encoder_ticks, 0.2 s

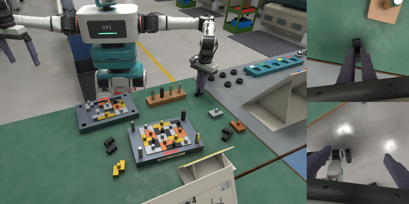R joints 126 73 -95 109 -69 114 -125, 360 -370 218, 0 0 -100, -26 -97 1, 128. L joints 109 90 -107 105 91 -91 -33, 367 492 36, 0 0 -100, -74 -67 0, 13. Torso joints 313. Base. Camera 1211 239 638, -78 0 -63, 2 100 -2
3481,2875,963,3290,1258,3343,627,128,3283,3067,827,3237,3080,1011,1675,13,313,0,0,2048

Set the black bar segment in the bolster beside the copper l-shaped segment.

3481,2876,963,3290,1258,3343,627,128,3298,3065,852,3236,3091,972,1676,0,313,0,0,2048
